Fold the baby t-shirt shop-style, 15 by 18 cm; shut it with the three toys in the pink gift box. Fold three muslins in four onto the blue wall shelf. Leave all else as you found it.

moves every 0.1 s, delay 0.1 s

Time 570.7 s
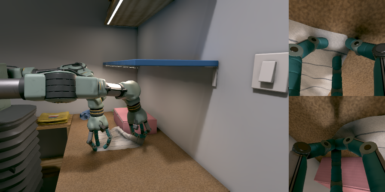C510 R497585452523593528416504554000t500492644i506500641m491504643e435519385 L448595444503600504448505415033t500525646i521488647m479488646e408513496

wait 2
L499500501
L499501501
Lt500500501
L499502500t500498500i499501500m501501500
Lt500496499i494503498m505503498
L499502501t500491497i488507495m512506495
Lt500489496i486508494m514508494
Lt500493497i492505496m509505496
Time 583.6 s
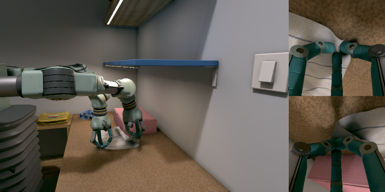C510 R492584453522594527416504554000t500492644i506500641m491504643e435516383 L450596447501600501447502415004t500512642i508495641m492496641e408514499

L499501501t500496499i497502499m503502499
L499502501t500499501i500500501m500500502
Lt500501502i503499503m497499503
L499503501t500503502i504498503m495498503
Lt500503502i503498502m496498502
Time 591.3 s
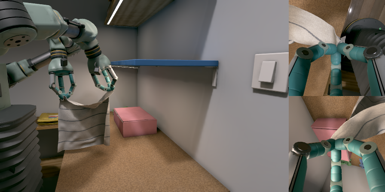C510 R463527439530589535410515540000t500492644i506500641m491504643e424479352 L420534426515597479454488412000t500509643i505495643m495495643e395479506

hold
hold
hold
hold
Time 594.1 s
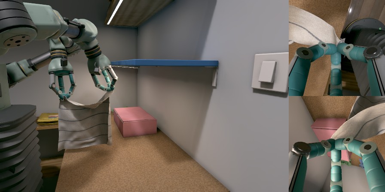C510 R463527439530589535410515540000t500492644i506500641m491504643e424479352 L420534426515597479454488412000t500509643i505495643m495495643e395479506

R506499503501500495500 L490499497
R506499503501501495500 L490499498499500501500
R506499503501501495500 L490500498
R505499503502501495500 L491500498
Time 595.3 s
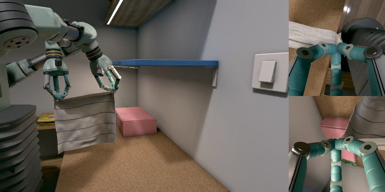C510 R467527441539585536412522542000t500492644i506500641m491504643e424480352 L415534424514597478454487412000t500509643i505495643m495495643e395478506

R499499502
R499499501
hold
hold
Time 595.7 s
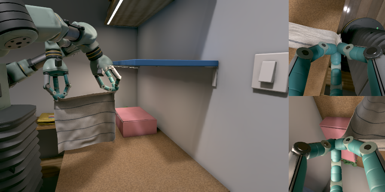C510 R467527441539585536412522542000t500492644i506500641m491504643e424480352 L415534424514597478454487412000t500509643i505495643m495495643e395478506

hold
hold
hold
hold
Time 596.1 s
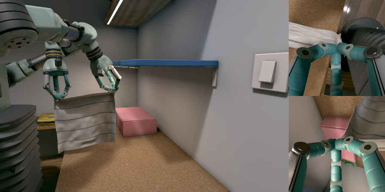C510 R467527441539585536412522542000t500492644i506500641m491504643e424480352 L415534424514597478454487412000t500509643i505495643m495495643e395478506

hold
hold
hold
hold
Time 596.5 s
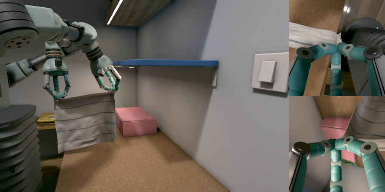C510 R467527441539585536412522542000t500492644i506500641m491504643e424480352 L415534424514597478454487412000t500509643i505495643m495495643e395478506

hold
hold
hold
hold
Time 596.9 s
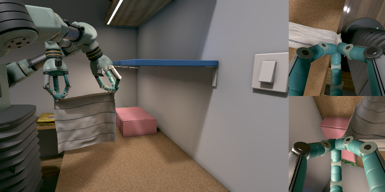C510 R467527441539585536412522542000t500492644i506500641m491504643e424480352 L415534424514597478454487412000t500509643i505495643m495495643e395478506

hold
hold
hold
hold
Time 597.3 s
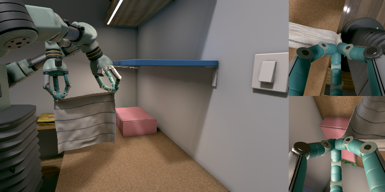C510 R467527441539585536412522542000t500492644i506500641m491504643e424480352 L415534424514597478454487412000t500509643i505495643m495495643e395478506

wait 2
R499501501
R498504501 L498499501
R497510502 L498499502
R497514503 L498500503
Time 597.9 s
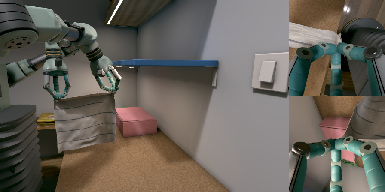C510 R467528441539585536412522542000t500492644i506500641m491504643e424481352 L415534424514597478454487412000t500509643i505495643m495495643e395478506

R497518505 L497506506
R496520508499500501500 L496512508
R495521512499499502500e506508512 L495519511
R495521514499499502500 L495522512
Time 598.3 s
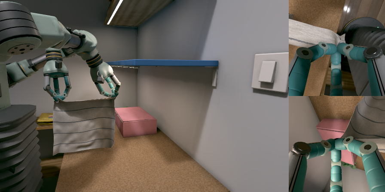C510 R467535443539585536412522542000t500492644i506500641m491504643e426484353 L414537426514597478454487412000t500509643i505495643m495495643e395480508

R495520514500500502500 L495523513
R494519514500500502500 L494521513
R494519514 L494520513
R494519514499500501500 L494519514500500501500
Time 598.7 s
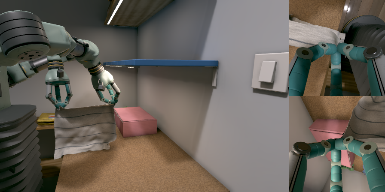C510 R465543448536586536411520541000t500492644i506500641m491504643e428487358 L413546431514597478454487412000t500509643i505495643m495495643e395485513

R494518515499500501500 L494518514
R494518516499500502500 L494518515
R493518516 L494518515501501500500
R494518516499500501500 L494518516501500501500
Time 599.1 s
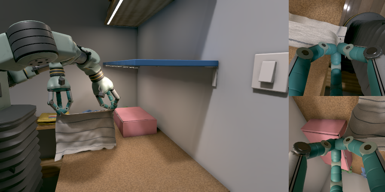C510 R463551454534587535411519541000t500492644i506500641m491504643e430490364 L411553436513597478454487412000t500509643i505495643m495495643e395490518

R494517516499500501500 L493517516
R494517516 L493517516
R493517516499500502500 L493517517
R493516517 L494517517501500501500
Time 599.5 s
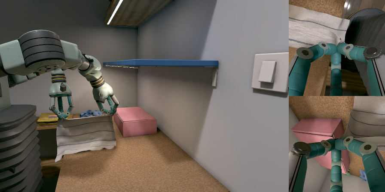C510 R461558460533588534410517541000t500492644i506500641m491504643e432494371 L409560442512597479454487412000t500509643i505495643m495495643e393495524

R493516517499499502500 L494515517
R493516517 L493515516
R494516517500500502500 L493515516501500500500
R493516517500500502500 L493515516
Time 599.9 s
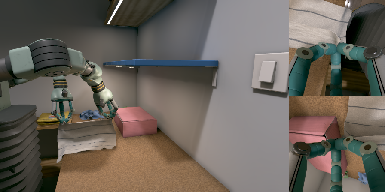C510 R459566467530590533410516540000t500492644i506500641m491504643e433500380 L407568450512597480454487412000t500509643i505495643m495495643e390500531

R493516518500500502500 L494515517502500501500
R493516518500499502500 L493515517
R494515518500500502500 L493514517502500501500
R493514518499500502500 L493514517502500501500
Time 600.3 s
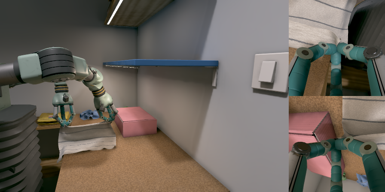C510 R457572474528590533409513540000t500492644i506500641m491504643e433503386 L405573456511598481454488412000t500509643i505495643m495495643e388503535

R493512519499500502500 L493513518502500501500
R492512519 L493512519502500501500
R492511520500499502500 L493510519502500501500
R492509520 L493509519502500501500
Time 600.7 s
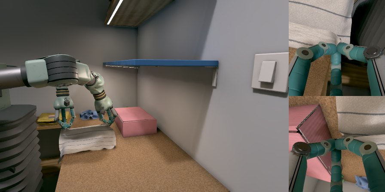C510 R454578481525592531409511539000t500492644i506500641m491504643e432508394 L402579463509598483454489412000t500509643i505495643m495495643e384506540

R493508520500500502500 L492508520502500502500
R493507520500500502500 L492507521
R492506520 L492506520502500501500
R493505517500500501500 L493505517502500501500
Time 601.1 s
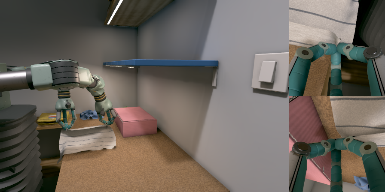C510 R452582491522592531408509539000t500492644i506500641m491504643e429512404 L399583473507599486454490412000t500509643i505495643m495495643e376508547

R495502512 L495503512
R497500507 L497501507
R498499503
L499499500
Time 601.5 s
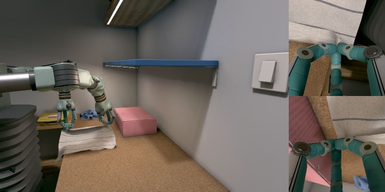C510 R450583495521593531408508539000t500492644i506500641m491504643e428514408 L398584477507599487454491411000t500509643i505495643m495495643e374509549

hold
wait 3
R499499497 L500498498
hold
hold
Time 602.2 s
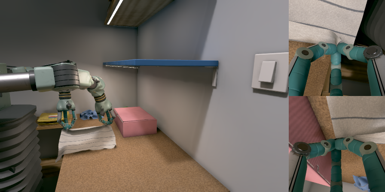C510 R450583495521593531408508539000t500492644i506500641m491504643e428514408 L398584477507599487454491411000t500509643i505495643m495495643e374509550

R499498498 L499499498
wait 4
R500498497 L500498497
R501496494 L501496494
R503494489499500500500 L502494489
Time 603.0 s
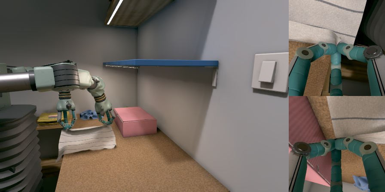C510 R450583495521593531408508539000t500492644i506500641m491504643e428514408 L398584477507599487454491411000t500509643i505495643m495495643e374509549

R504491484 L504492485
R505490480 L505491481
R506490477499500500500 L506490479
R506491476 L506490477
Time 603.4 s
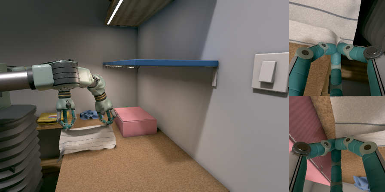C510 R452581490521593530408509539000t500492644i506500641m491504643e430511403 L400582472507599487454492411000t500509643i505495643m495495643e378507545

R507492475498500500500e504490483 L506491477
R507492475 L506493477
R507492475498500500500 L506494477
R506494475498500500500 L506495476
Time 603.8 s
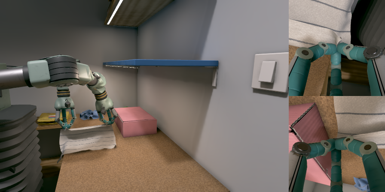C510 R455578481521593529408509539000t500492644i506500641m491504643e432507396 L402579464507599487454492411000t500509643i505495643m495495643e385506538

R507496475497500500500 L507496476
R507500475497501500500 L506500477
R507503476497501500500 L507503477501500500500
R507507476497500501500 L506507477502500500500
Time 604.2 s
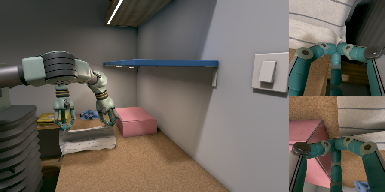C510 R457577472521594525408511539000t500492644i506500641m491504643e433505389 L405578455506599487454492411000t500509643i505495643m495495643e392505530

R506509477497500501500 L506509477502500500500
R506511477497500502500 L505511478502500501500
R506511478496500501500 L506512479502500501500
R506512479496500501500 L506513481502500501500
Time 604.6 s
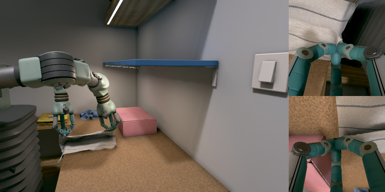C510 R460581463520596522408511538000t500492644i506500641m491504643e434506383 L408582447506599490454493411000t500509643i505495643m495495643e399507520

R505513481496500501500 L505513482502500500500
R504514482497501501500 L504513483502500501500
R504512485497501501500 L503512485
R503509489 L502509490501500501500
